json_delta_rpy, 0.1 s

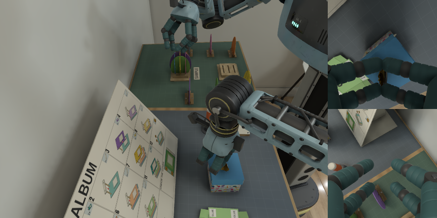R 464 -136 261, 44 37 -82, 65 -76 0, 21, tips 19 -19 131, 19 19 131, -19 19 131, -19 -19 131. L 448 195 105, 0 0 -100, -82 -58 0, 0, tips 19 6 109, 19 -7 109, -19 -8 109, -19 5 109. Base. Camera 612 460 600, -10 -70 -71, -97 22 -8

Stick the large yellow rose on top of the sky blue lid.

{"left": {"position": {"x": -1.6, "y": -1.0, "z": -1.1}}}
